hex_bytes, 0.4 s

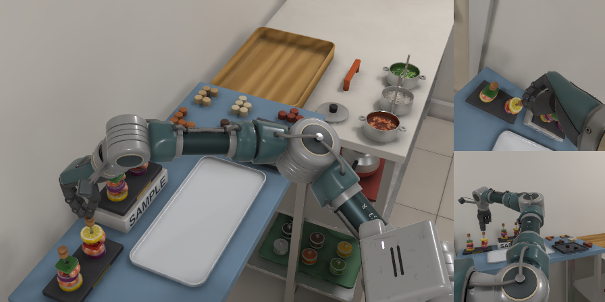R -263 820 786, -1 100 0, -91 -1 42, 0, tips 15 40 124, 24 53 125, 6 53 125, -10 40 66, -22 39 60. Base. Camera 957, 0 65 76, 100 0 0

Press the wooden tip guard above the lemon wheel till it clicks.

7FB80685A800800800FFB80E8A87B87F07B67DF8017B37D08018007E080A7FF7D9800800800
